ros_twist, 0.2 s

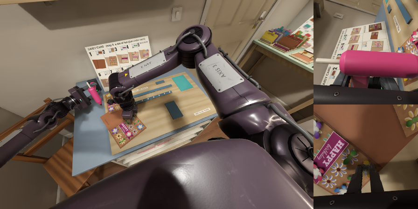R 457 -6 30, 0 0 -100, 90 -43 0, 14. L 659 136 144, 51 -85 -11, -21 0 -98, 48. Base. Head -23 55. Camera 123 -26 599, 53 -22 -82, -38 -92 0

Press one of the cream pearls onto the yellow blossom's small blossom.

right_twist: {linear: {x: 0.000, y: 0.000, z: 0.000}, angular: {x: 0.00, y: 0.00, z: 0.00}}
right_gripper: {position: 0.024}
left_twist: {linear: {x: 0.000, y: 0.000, z: 0.000}, angular: {x: 0.00, y: 0.00, z: 0.00}}
left_gripper: {position: 0.047}
cmd_vel: {linear: {x: 0.000, y: 0.000}, angular: {z: 0.00}}
head: {pan: 0.00, tilt: 0.00}
